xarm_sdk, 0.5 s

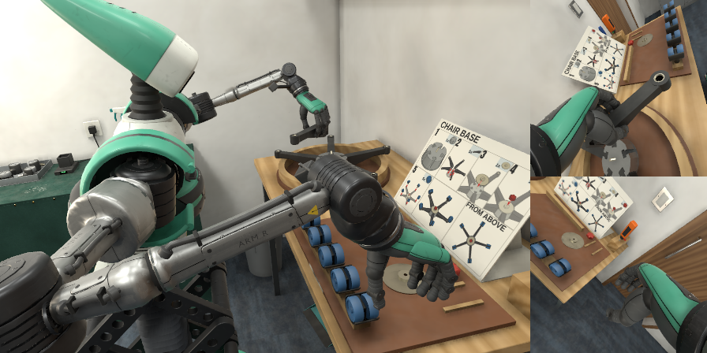R 386 -427 263, -1 0 -100, 97 26 -1, 49, tips 15 15 124, 21 79 125, 4 79 125, -13 80 122, -28 81 109. L 517 401 221, 1 0 -100, -54 84 -1, 24, tips 16 -27 124, 21 -67 125, 4 -66 125, -13 -64 122, -28 -63 109. Base. Camera 167 -798 637, 13 90 -41, 98 -18 -9
right.set_servo_cartesian([386.5, -427.2, 263.5, -179.2, -0.3, 105.2])
right.set_gripper_position(435)
right.move_thumb(15.2, 14.5, 124.3)
right.move_index(20.7, 78.5, 125.4)
right.move_middle(4.1, 78.8, 125.1)
right.move_ring(-12.7, 79.6, 121.9)
right.move_little(-27.8, 81.1, 109.2)
left.set_servo_cartesian([516.8, 400.8, 220.7, -179.5, 0.7, -147.0])
left.set_gripper_position(212)
left.move_thumb(15.6, -27.2, 124.1)
left.move_index(21.3, -66.7, 124.9)
left.move_middle(3.6, -65.5, 125.2)
left.move_ring(-12.8, -64.0, 121.8)
left.move_little(-27.7, -63.3, 109.1)
base.move(0.0, 0.0, 0.0)

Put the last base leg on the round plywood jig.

right.set_servo_cartesian([386.4, -427.5, 263.4, -179.2, -0.2, 105.2])
right.set_gripper_position(438)
right.move_thumb(15.3, 14.7, 124.2)
right.move_ring(-12.6, 79.7, 122.0)
right.move_little(-27.8, 80.8, 109.2)
left.set_servo_cartesian([521.3, 436.3, 133.1, -179.2, 0.3, -150.6])
left.set_gripper_position(81)
left.move_thumb(13.6, -50.2, 116.1)
left.move_index(20.3, -53.7, 120.9)
left.move_middle(4.6, -57.5, 122.1)
left.move_ring(-12.4, -60.7, 120.8)
left.move_little(-27.6, -63.6, 109.1)
